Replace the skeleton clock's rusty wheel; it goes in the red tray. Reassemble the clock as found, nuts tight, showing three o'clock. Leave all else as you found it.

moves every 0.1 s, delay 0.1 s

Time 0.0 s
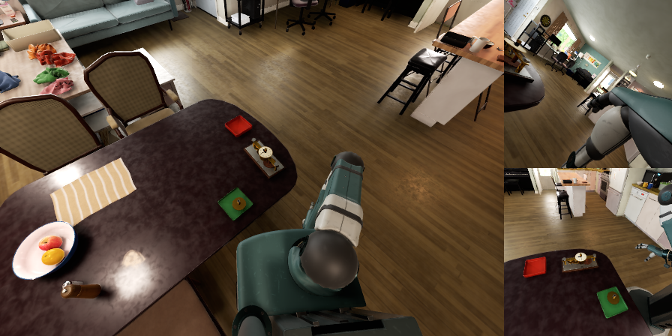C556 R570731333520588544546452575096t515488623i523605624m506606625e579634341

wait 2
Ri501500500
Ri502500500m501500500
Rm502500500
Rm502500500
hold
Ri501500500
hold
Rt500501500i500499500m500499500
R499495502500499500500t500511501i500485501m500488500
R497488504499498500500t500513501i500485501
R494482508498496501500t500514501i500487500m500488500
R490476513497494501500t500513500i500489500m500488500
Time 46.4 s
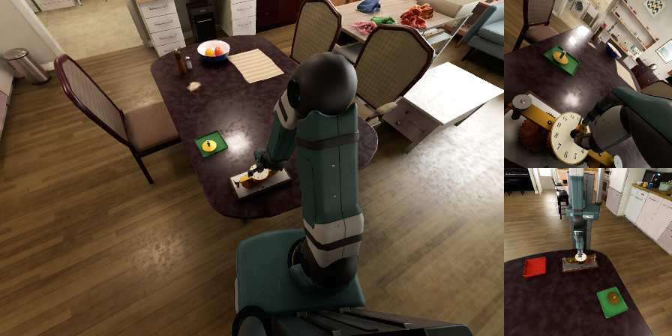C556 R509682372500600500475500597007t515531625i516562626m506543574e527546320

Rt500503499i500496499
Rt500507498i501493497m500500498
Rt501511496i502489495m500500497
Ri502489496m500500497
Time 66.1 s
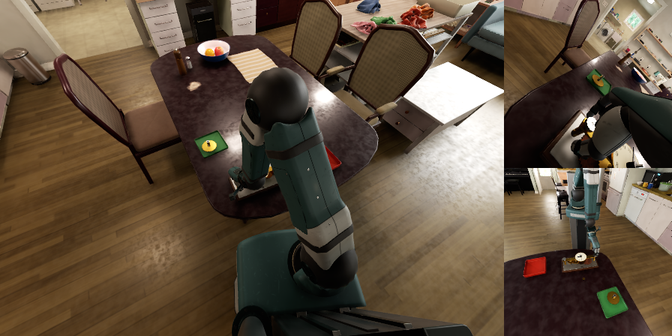C556 R484690354500600501448499585029t515519624i515582626m506543574e510550318

R510500490500501500500i501490499
R512500498500502500500i500498500
R512500506500504500500i499502500
R512500513500505500500i499503501
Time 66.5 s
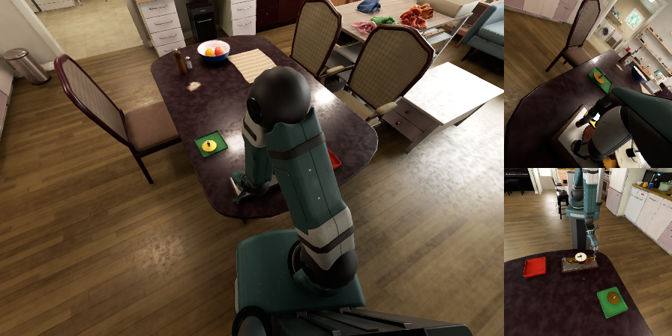C556 R488690350500600500449500586023t515519624i516571625m506543574e511550318

R510500518500505500500
R506500521500504500500i499505501
R500500521i499508501
R495500518500501500500i499510501
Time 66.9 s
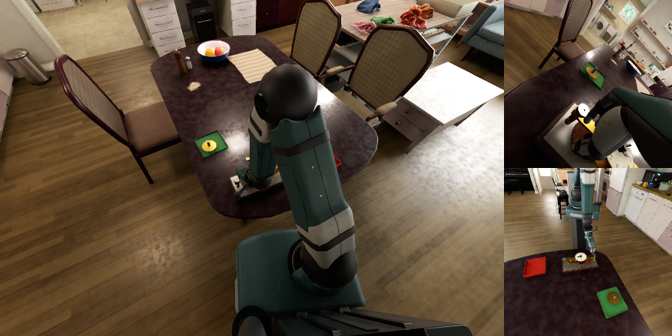C556 R491690357500600500455500589022t515519624i516569625m506543574e513550320

R491500510500499500500i499508500
R489500502500497500500i500501500
R488500494500496500500i500498500
R488500487500496500500
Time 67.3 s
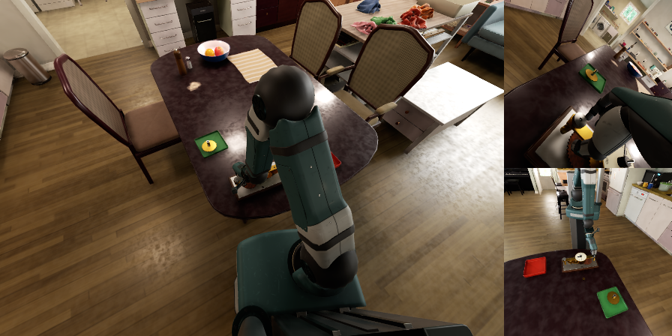C556 R487690361500600500453500588026t515519624i515577625m506543574e513551321

R491500482500496500500i500498500
R495500479500496500500i501495499
R500501479500497500500i501491499
R505501482i501488499
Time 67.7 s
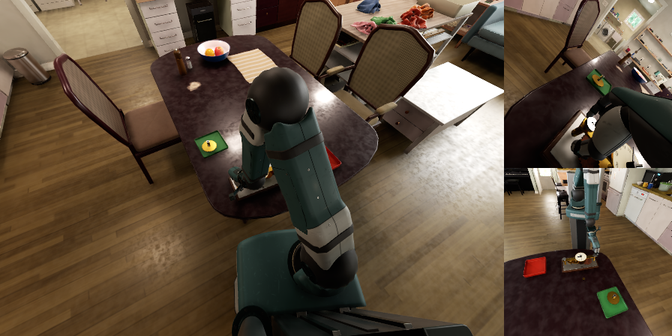C556 R484689354500600500448500585028t515519624i515582625m506543574e510550318

R510500489500501500500i501490499
R512499498500503500500i500497500
R512500506500504500500i500502500
R512500513500505500500i499503501
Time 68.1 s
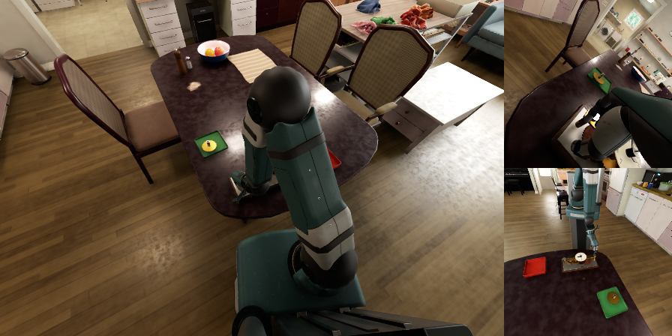C556 R488690351500600500449500586023t515519624i516572625m506543574e511550318

R510500517500505500500
R506500521500504500500i499505501
R500500521i499508501
R495500517i499508501
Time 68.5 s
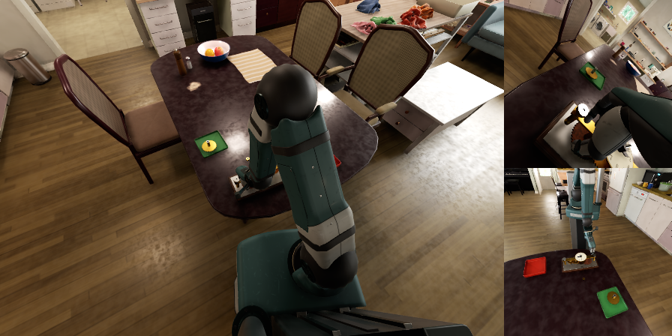C556 R491690358500600500455500589023t515519624i515572625m506543574e513550320

R492500510
R489500502500498500500i500499500
R488500494500496500500
R488500487500495500500
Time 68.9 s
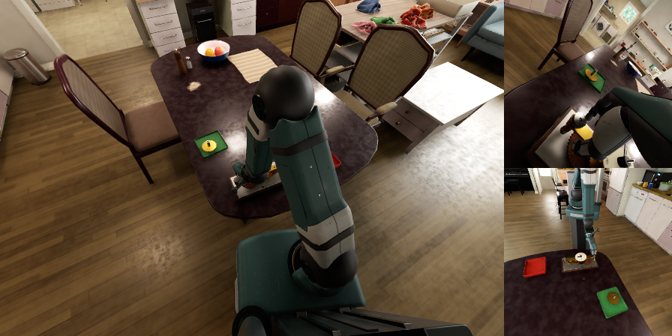C556 R487690361500600500453500588026t515519624i515576626m506543574e513551321

R491500482500495500500
R495500479500496500500i501495499
R500500480500497500500i501492499
R506500483i500491499
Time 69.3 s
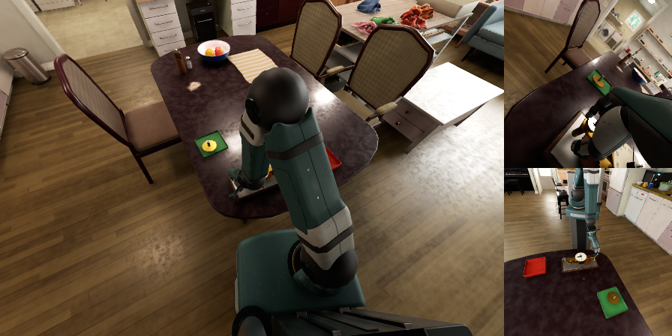C556 R484690353500600501447500585027t515519624i516578626m506543574e510550318

R510500491499501500500
R512500498499503500500i499500500
R512500506500504500500i500502500
R512500513500505500500
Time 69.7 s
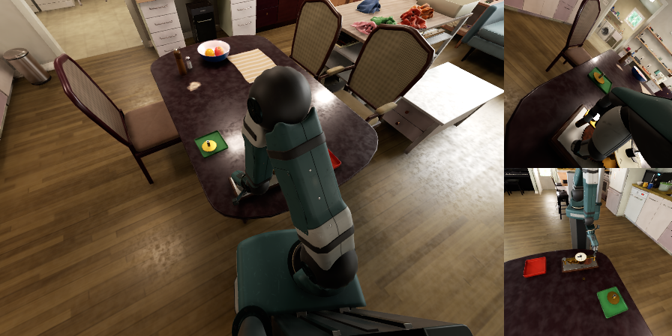C556 R488690351500600500449500586024t515519624i515573625m506543574e511549318

R510500517500505500500
R506500521500504500500i499505501
R500500521500503500500i499507501
R495501517500501500500
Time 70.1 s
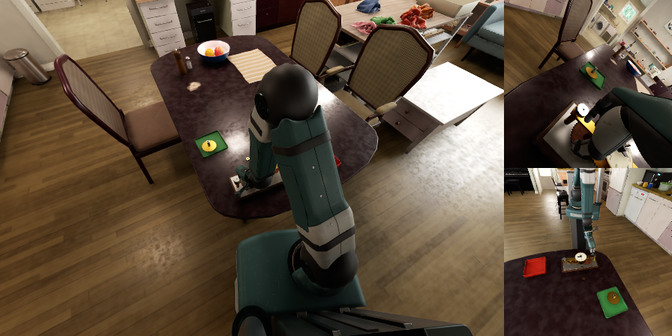C556 R491689358500600500455500589024t515519624i515573625m506543574e514550320

R489500511501498500500
R481500506502496501500i500499500
R481500502502496501500
R490500501
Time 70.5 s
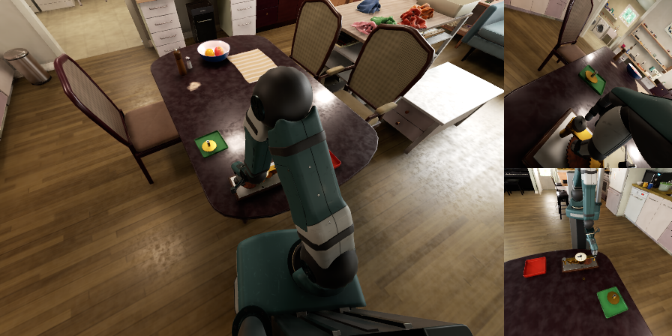C556 R485690362499600501452498588025t515519624i515576625m506543574e512551321

Ri500499500
hold
hold
Rt500511500i500488500
